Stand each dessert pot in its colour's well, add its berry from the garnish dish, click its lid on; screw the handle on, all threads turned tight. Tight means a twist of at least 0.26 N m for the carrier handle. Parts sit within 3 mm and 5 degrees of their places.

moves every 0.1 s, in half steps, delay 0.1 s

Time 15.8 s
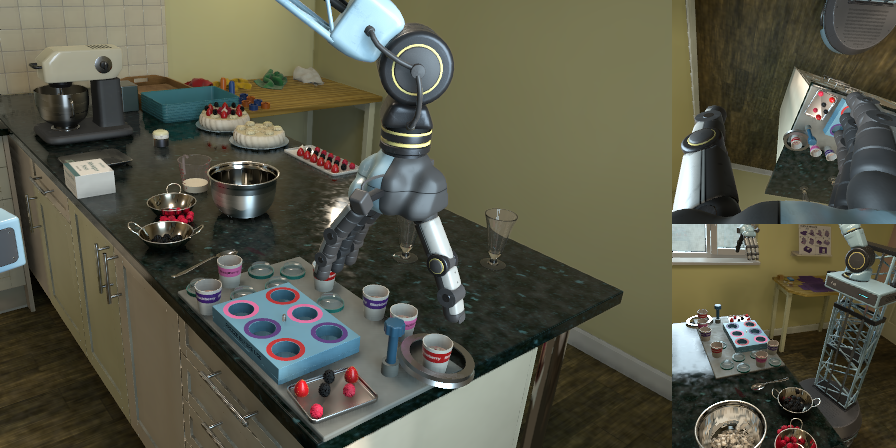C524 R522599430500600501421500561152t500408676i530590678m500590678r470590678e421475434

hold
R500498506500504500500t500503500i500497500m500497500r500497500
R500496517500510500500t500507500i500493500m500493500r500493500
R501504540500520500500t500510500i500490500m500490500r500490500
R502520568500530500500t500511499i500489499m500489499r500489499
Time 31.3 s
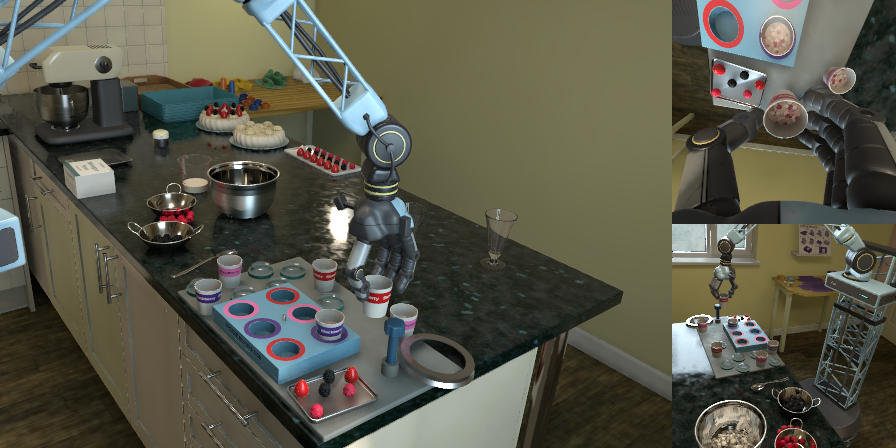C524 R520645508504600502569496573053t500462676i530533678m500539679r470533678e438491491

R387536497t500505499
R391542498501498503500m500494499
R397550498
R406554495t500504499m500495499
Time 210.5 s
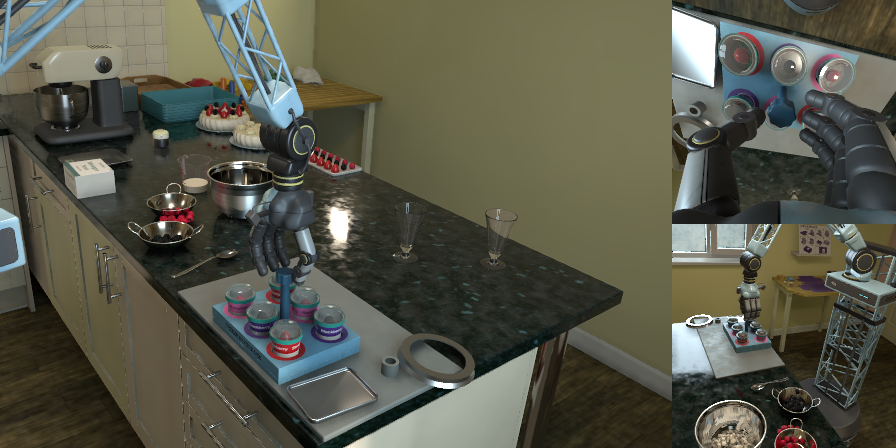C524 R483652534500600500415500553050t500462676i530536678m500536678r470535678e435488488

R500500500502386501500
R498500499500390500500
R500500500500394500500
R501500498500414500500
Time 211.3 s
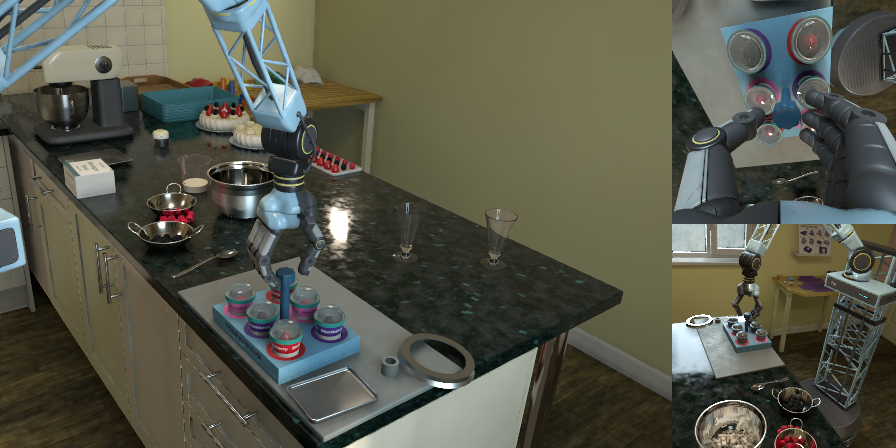C524 R483652534500600500410500456050t500462676i530536678m500536678r470535678e442492473

R500500500
Rt500501500i500498500m500498500r500499500
Rt500505500i500495500m500495500r500495500
Rt500508500i500491500m500491500r500492500
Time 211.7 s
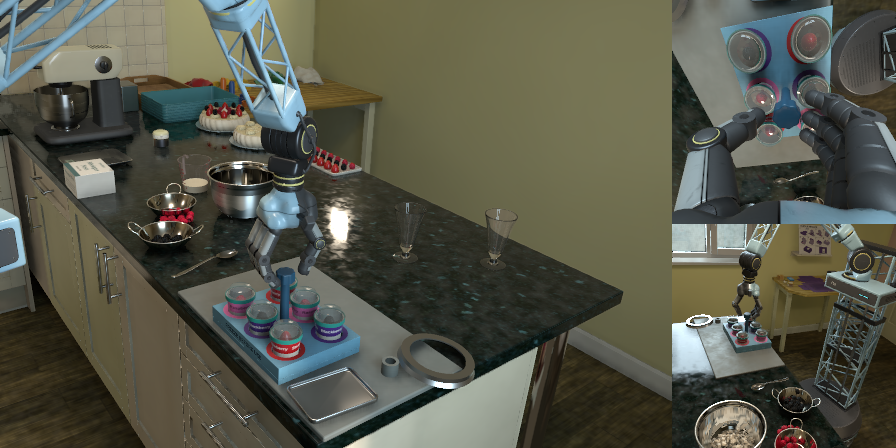C524 R483652534500600500410500457047t500463676i530534678m500534678r470534678e442493474

Rt500511500i500489500m500489500r500489500
Rt500512500i500488500m500500499r500488500
Rt500501500i500499500m500498499r500500499
Rt500507497i500498499m500493498r500499499
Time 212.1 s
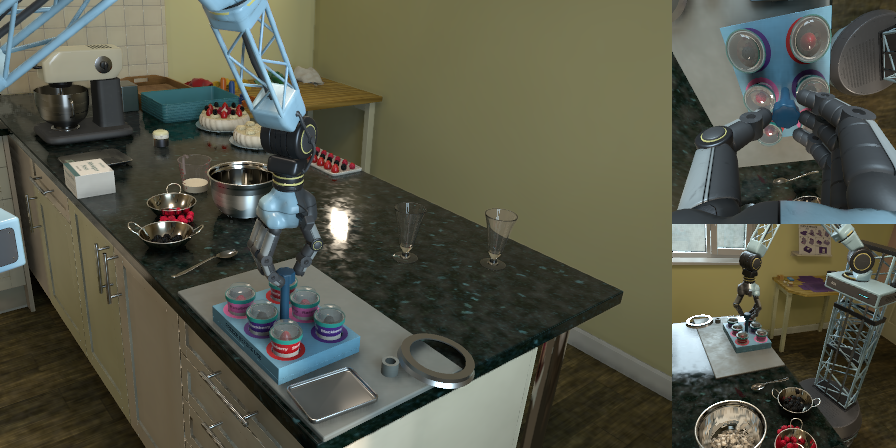C524 R483652534500600500410500457036t500473676i530522678m500532678r470523678e442492474

Rt500517492i500494496m500485496r500495497
R500500500t500525489i500488495m500481495r500488496
R500506500i500490496
R501512498500504500500t500524490i500492498m500478494r500491498
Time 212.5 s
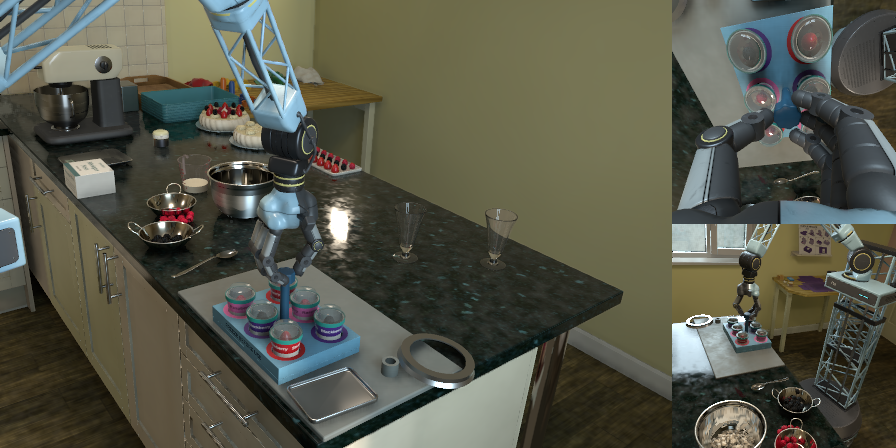C524 R483652534500600500410500457033t500476674i530515674m500532678r470516674e443493474

R499512497500538500500t500524490i500495499m500475493
R498512495500578500500
R498512495500604500500
R496512494500612500500m500474493
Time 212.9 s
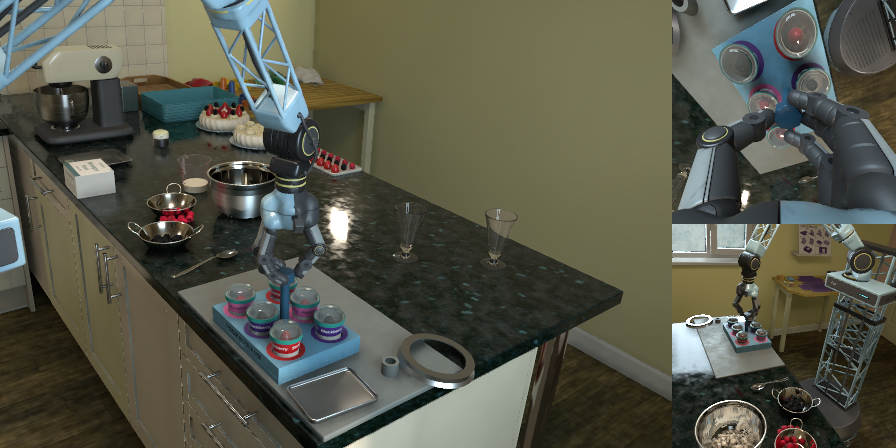C524 R484653534499600500400499500032t500477674i530512674m500532678r470511674e440491479

R493510495501614498500
R492512497499616497500e468484569
R491512497498618499500e467488571
R492512499498620499500t500524490m500477495
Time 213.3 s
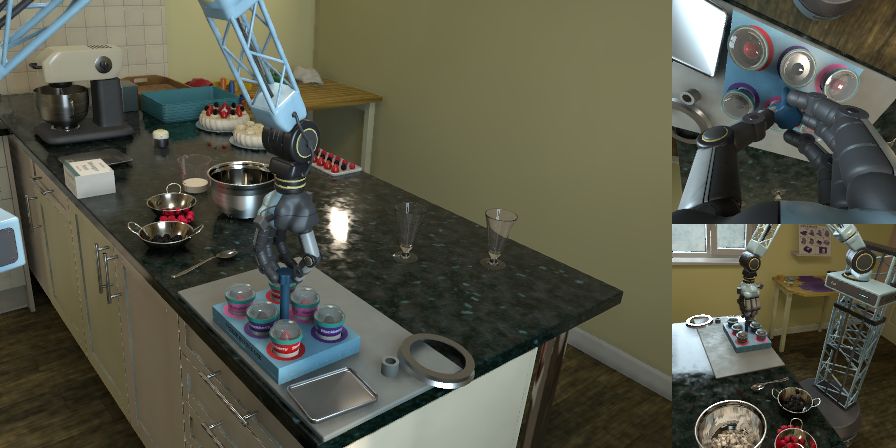C524 R484653532500600501432500573032t500477674i530512674m500532678r470511674e434488490

R491512501500620500500
R490512503498618499500
R492510506498588499500
R494510506498544499500
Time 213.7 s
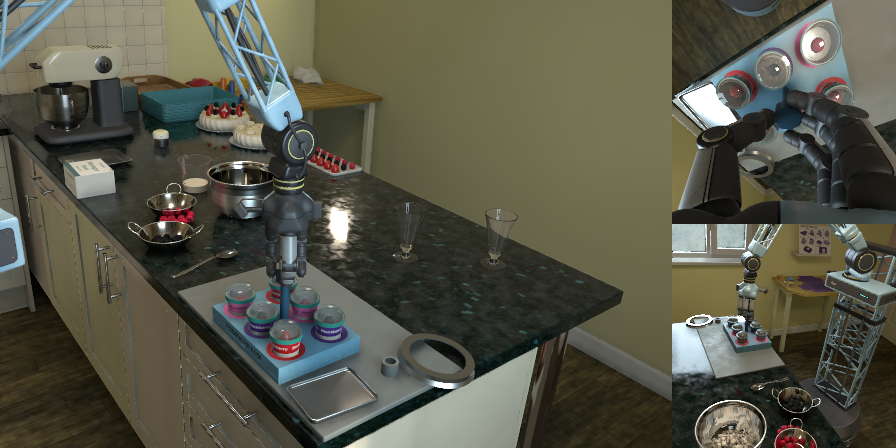C524 R483653532501600501502499600032t500477674i530512674m500532678r470511674e428486500

hold
hold
R494512506497546501500
R492512506497594501500
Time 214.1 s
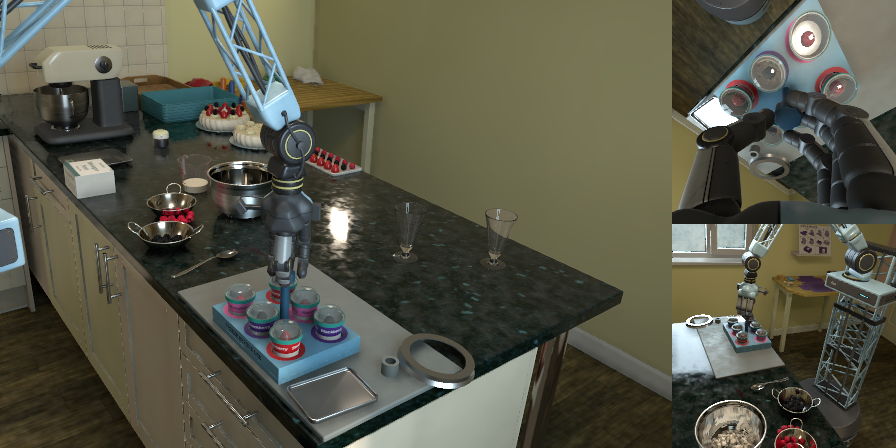C524 R483653532501600501517499598032t500477674i530512674m500532678r470511674e427486502

R492512506498618499500
R492512506500618500500
R494510506500618500500
R495510507497612501500
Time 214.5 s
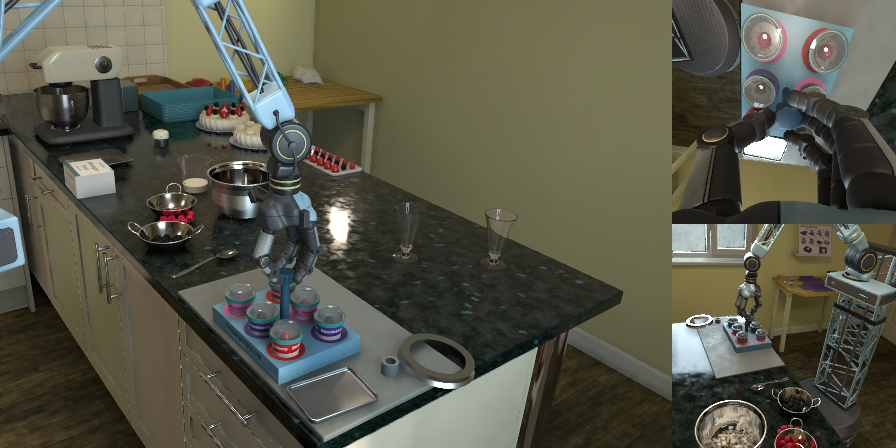C524 R482653532501600501584499554032t500477674i530512674m500533679r470511674e421486512

R498510506497574501500
hold
hold
hold
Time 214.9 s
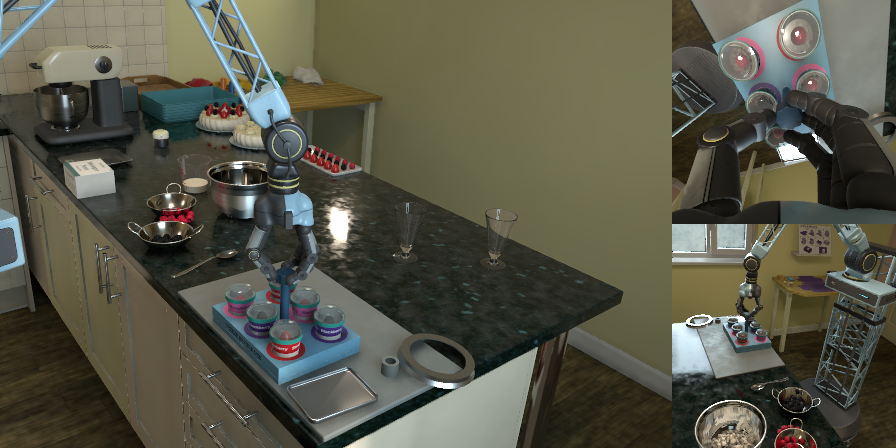C524 R481653532501600500597499524032t500477674i530512674m500533679r470511674e418487518

R501512504499546502500
R500512506499594502500
R500512506499616502500
R500512506499614502500e471528564
